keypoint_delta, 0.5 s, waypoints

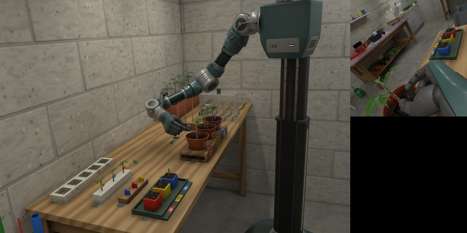R 33 413 1249, 90 42 -14, -16 0 -99, 9, tips 15 29 124, 15 64 125, 7 44 74, -10 41 65, -21 40 58. Base. Camera 549, -2 27 96, 100 6 0

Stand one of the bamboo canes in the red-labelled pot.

R470486505501498504499498496t500500500i499501500m500500500r500500501l500499501 B501500500
